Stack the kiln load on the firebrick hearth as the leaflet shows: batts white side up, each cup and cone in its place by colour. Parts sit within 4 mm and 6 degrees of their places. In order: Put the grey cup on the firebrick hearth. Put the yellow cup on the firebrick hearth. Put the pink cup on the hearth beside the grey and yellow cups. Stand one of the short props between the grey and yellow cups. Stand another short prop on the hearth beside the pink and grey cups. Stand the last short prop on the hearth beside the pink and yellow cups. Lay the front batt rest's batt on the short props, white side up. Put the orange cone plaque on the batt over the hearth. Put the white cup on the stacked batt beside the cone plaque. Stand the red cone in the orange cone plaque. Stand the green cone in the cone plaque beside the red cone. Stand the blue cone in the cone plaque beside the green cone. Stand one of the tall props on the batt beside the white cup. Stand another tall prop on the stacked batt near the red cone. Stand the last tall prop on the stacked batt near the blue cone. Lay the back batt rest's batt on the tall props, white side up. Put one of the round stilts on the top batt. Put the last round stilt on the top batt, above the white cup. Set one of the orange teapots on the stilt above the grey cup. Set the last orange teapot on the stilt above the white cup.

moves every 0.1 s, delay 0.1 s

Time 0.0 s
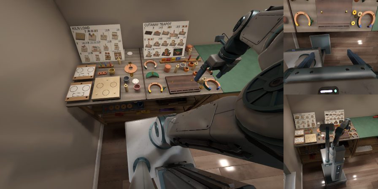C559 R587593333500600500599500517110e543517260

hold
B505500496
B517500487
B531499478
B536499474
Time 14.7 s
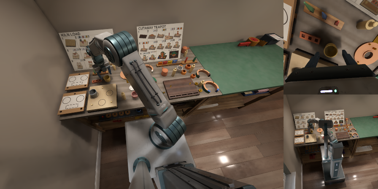C559 R430647388501600500576499565076e485551333

hold
hold
R500513499
R500524499
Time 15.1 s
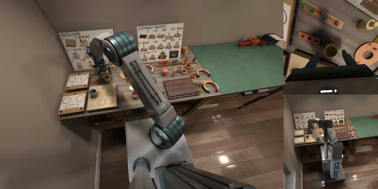C559 R430648389501600500576499565076e485552333

R501524500
R501514500
hold
R500501500
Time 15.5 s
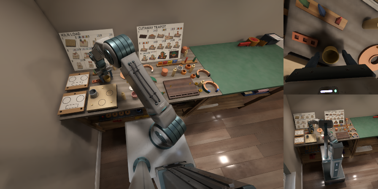C559 R430657388501600500576499565076e483555335

hold
R500500500500500501472
hold
R500500500500500500500
R500500500
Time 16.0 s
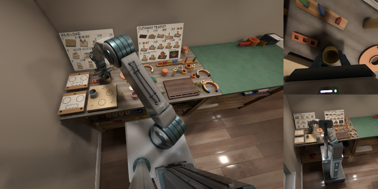C559 R430657388500600500576500565051e484555335

hold
R500499500500500500496
hold
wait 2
R500489500
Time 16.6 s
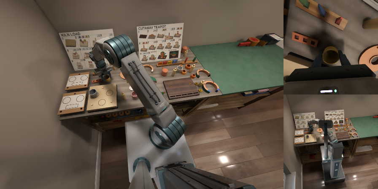C559 R430657388500600500576500565051e483555335

R501476498
R504465489
R508463477
R512471461
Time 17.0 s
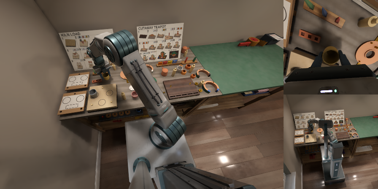C559 R431648387500600500576500565051e486550332

R517483448
R519494442
R519501443
R517506452
